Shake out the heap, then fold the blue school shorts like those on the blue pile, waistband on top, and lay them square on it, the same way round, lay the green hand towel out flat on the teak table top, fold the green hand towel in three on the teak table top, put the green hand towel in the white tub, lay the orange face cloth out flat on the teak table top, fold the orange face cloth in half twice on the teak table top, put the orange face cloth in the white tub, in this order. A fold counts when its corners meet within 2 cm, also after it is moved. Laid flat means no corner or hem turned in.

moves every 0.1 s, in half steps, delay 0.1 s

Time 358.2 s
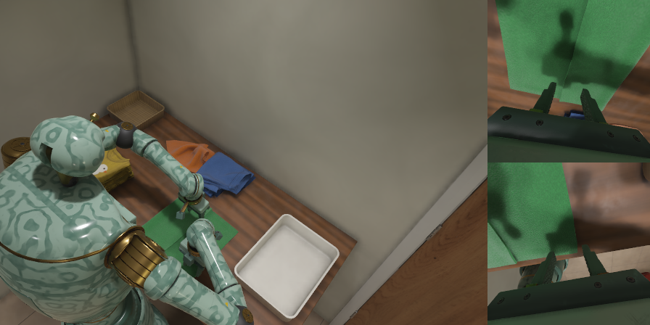C548 R488801391487599490578504438051e524749330 L491794444507599514421497562048e426725473

R502500498498500502500 L550512521507500495500
L541512514505502495500
L524508509
R498500498 L507504503502500498503
hold
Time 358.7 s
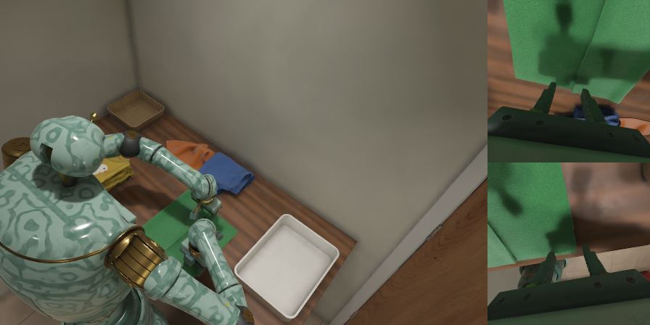C548 R488802391486598489578504438051e524748330 L500796448510598518421496562051e430727467

hold
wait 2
R498498500
R496498503 B500498500
R491500505 L500498500 B501496500
R489500506 B501494500
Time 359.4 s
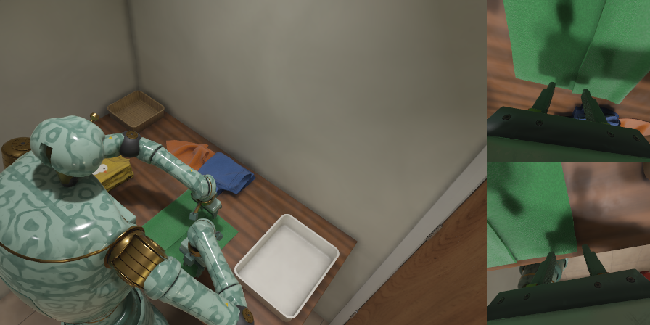C548 R488801391486598489578504438051e524749330 L500796447510598518421497562051e430727466

R485500508 B501492500
R481500509 B502490500
R477498511 B502488500
R476500514 B502487500
R474500512 B502486500
